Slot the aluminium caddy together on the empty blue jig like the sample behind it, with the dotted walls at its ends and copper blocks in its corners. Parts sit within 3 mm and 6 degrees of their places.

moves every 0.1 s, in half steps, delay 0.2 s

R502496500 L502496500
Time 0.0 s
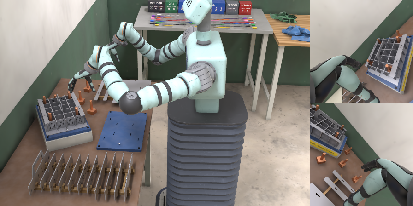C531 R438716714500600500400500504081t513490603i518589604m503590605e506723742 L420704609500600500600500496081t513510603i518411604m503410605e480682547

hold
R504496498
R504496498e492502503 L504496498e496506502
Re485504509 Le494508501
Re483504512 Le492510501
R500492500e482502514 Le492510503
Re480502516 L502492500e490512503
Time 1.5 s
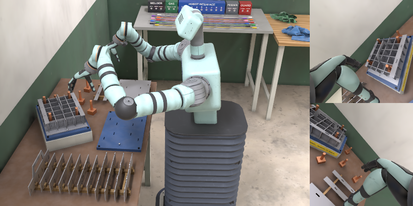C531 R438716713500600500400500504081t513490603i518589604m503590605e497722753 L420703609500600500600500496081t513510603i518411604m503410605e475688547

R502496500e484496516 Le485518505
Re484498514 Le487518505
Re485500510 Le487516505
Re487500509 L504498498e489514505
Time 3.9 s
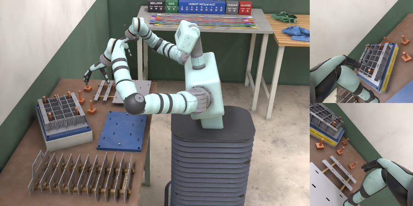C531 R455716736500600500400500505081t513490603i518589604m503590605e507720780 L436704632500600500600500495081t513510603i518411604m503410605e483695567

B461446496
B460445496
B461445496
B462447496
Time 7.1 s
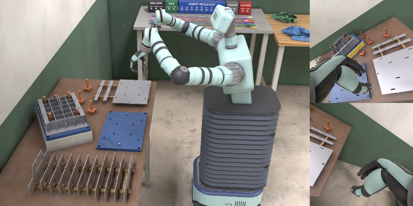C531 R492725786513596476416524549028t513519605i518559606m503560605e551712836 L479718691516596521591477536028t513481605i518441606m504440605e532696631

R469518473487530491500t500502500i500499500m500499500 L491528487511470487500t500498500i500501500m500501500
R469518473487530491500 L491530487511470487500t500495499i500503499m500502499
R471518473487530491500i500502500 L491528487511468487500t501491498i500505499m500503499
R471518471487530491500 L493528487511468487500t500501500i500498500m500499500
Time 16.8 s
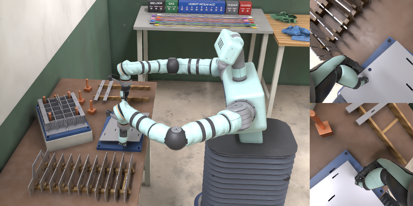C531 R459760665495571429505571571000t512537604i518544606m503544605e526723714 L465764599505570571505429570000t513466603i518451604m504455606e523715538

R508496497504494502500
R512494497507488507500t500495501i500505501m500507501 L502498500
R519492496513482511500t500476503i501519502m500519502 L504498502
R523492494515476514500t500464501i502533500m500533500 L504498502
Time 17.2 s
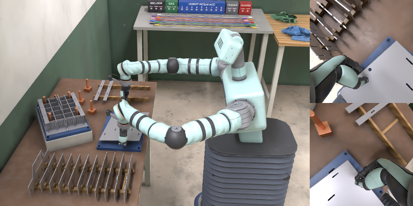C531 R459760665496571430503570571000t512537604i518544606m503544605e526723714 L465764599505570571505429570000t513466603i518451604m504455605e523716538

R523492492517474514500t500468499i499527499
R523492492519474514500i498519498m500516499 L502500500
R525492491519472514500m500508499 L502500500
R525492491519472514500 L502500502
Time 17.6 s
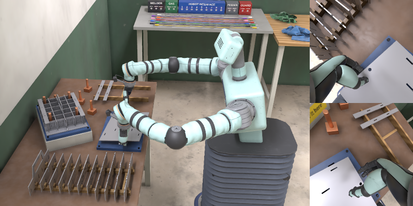C531 R463759664500578438485561578054t512507606i519572607m503573606e527723716 L465764599505570571505429570000t513466603i518451604m504455606e523716538

R525492493519472514500
R525492493517472514500 L504500502
R525492491517472514500
R525492491519472514500 L504498500
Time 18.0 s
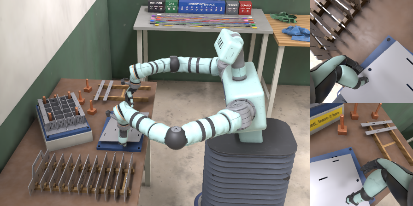C531 R468758663502587451462546580070t512498604i517581606m503581605e528722719 L465765599505570571505429570001t513466603i518451604m504454606e523716539

R527492493519472514500 L502498500
R527494493517472514500e502512502 L502500502
R525494491517474514500e502514500
R525494491519474514500e502510500 L502498502t500493498i500507498
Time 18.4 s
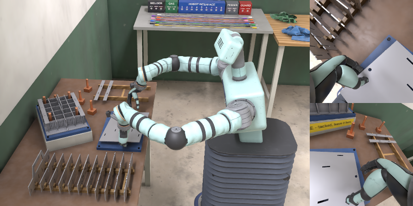C531 R473757661502593464440530574070t512498604i517581606m503581605e529722720 L465766599505570571505429570001t513466603i518451604m504454606e523717538

R527492491519472514500 L502498500
R527492491519472514500 L504500500
R527494493518472516500 L504500502
R525494493516472516500
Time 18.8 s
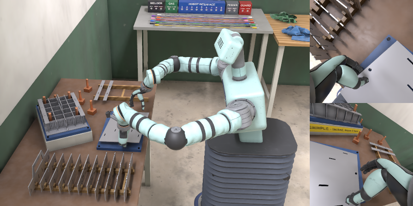C531 R478757659497597477424513563070t512498604i517581606m503581605e529724721 L465766599505570571505429570001t513466604i518451605m504455606e523717539

R525494493517472514500 L502498502
R527496491519474514500 L502500500
R527498491519474514500
R523504492517474512500 L502498500
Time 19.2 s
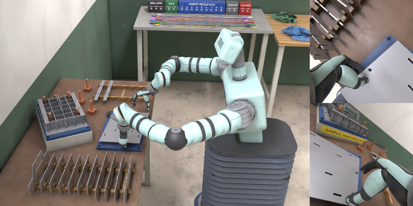C531 R483756658489599489411495546070t512498604i517581606m503581605e530725723 L465767600505570571505429570001t513467604i518451605m504454606e523717539

R517516496515478512500 L502498502
R510526499511482509500
R506528501507486507500 L504498502
R504526500507488507500 L504500500
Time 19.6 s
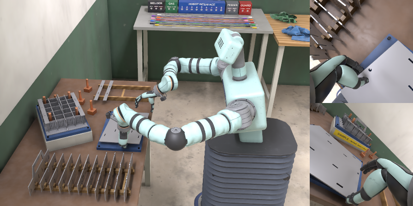C531 R487758656480598499406481527070t512498604i517581606m503581605e531728724 L465768600505570571505429570001t513467604i518451605m504454606e523718539

R504522500508490505500 L502500500
R504518500506492505500
R504510500
hold
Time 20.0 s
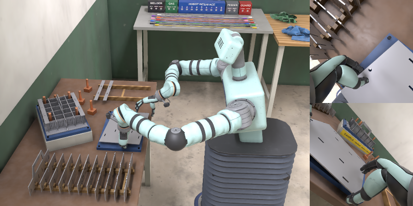C531 R488764656476597503404475516070t512498604i517581606m503581605e533733725 L465768600505570571505429570001t513467604i518451605m504454606e523718539

R502498500
hold
hold
Lt501492497m500509494
R502496500
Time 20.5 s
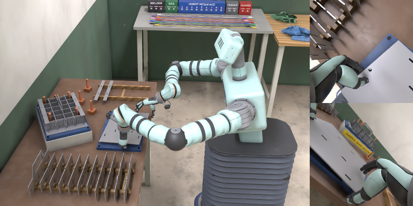C531 R488766656474597504404474514070t512498604i517581606m503581605e533734725 L465768600505570571505429570001t513467604i518451605m504454606e523718539

hold
hold
R496496502 L504498502
R488496501
R486496503
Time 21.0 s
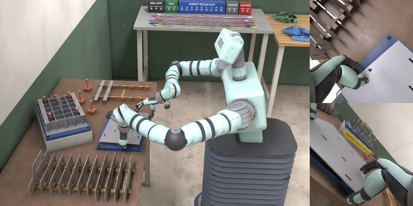C531 R487766656474597504404474514070t512498604i517581606m503581605e533734725 L465768600505570571505429570001t513467604i518451605m504454605e523718539

R485496505
R488498503
R488498503
R490496503t501501501
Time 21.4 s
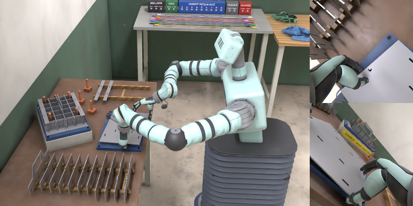C531 R484766657474597504404474514071t512498604i517581606m503581605e533733725 L465769600505570571505429570001t513467604i518451605m504454605e523718539

R492496503
R494498501
R496498502t501503501
R498496502
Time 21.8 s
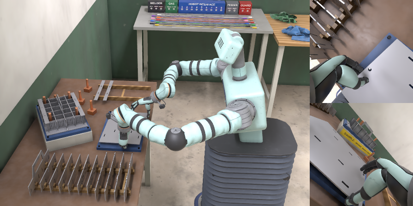C531 R481766657474597504404474514072t512496604i517581606m503581605e533733725 L465769600505570571505429570001t514467604i518451605m504454605e523718539

R498496502t501504500
hold
R500498500
hold
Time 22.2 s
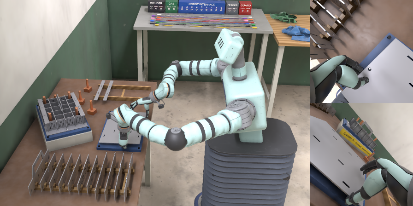C531 R480766657474597504404474514071t512497604i517581606m503581605e533733725 L465769600505570571505429570002t514467604i518451605m504454605e523718539

Rt501503501
hold
hold
R500496502
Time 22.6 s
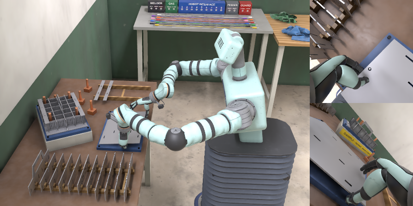C531 R480766657474597504404474514070t513499605i517581606m503581605e533733725 L465769600505570571505429570002t514467604i518451605m504454605e523718539

R498496502t501501500
hold
R500496500
Rt500501500
hold
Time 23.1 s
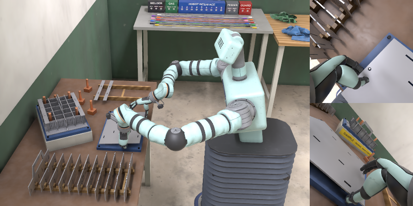C531 R479766657474597504404474514070t513498605i517581606m503581605e533733725 L465769600505570571505429570002t514467604i518451605m504454605e523718539

hold
R502500500
R504504500
R506504501
R506502501
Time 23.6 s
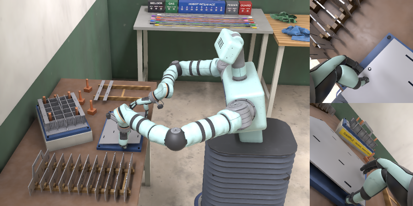C531 R479766657474597504404474514071t513498604i517581606m503581605e533733725 L465769600505570571505429570002t514467604i518451605m504454605e523718539

R508500501t500501500
R510500499t499500500
R512498499
R514496499t500499500
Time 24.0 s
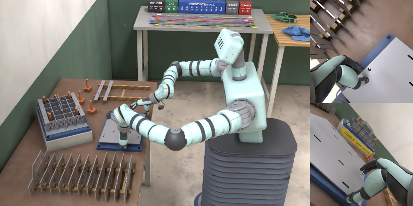C531 R480767657474597504405474514069t513499605i517581606m503581605e533734725 L465769600505570571505429570001t514467604i518452604m504454605e523718539

R514494499t500499500
R514494499
hold
hold
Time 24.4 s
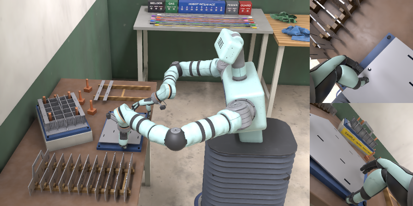C531 R482767657474597504404474514070t513498605i517581606m503581605e533734725 L465769600505570571505429570001t514467604i518452604m504454605e523718539

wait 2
L504498500t499494498i499505498m500507496
L504498500498500500500t500498500i500502500m500503499
R504496500 L502494500496500500500t500501500i500499500m500499500
L502492500492500501500t500501500i500499500
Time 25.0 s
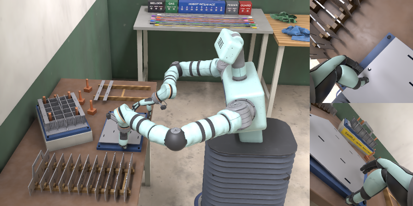C531 R483767657474597504404474514071t513498604i517581606m503581605e533734725 L465769600505570571505429570001t514467604i518452604m505454605e523718539

L502492500490500501500t500502500i500499499m500499499
L502492498488502501500t500503500i500499499m500498499
R502496500 L502494498486500501500t500503500i500499500
L502496496484500502500i500499500m500499499
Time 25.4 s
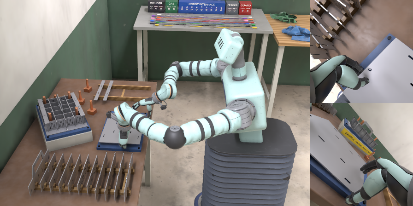C531 R483767657474597504404474514071t513498604i517581606m503581605e533734725 L465768600505574567505433574006t514469604i518449605m505451606e522717540

L502496496484500502500
L503496494
L503496492
L503496488m500502499
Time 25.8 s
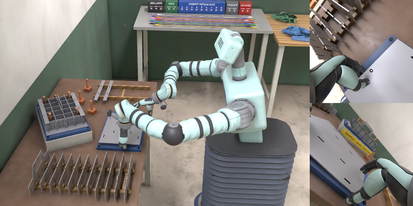C531 R483767657474597504404474514071t513498604i517581606m503581605e533734725 L465769599504581558506442581011t514471604i518447605m505449606e521715543

L501494486
L501492488i500501500
L501490488t500501500m500498500
Lt499502501m499497501
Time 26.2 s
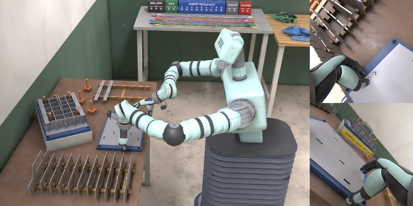C531 R483767657474597504404474514071t513498604i517581606m503581605e533734725 L465768596504581558506442581010t514471604i518447605m505450605e521714542

L502494498
Lt499502500
Li499499501
Lt500501500
hold
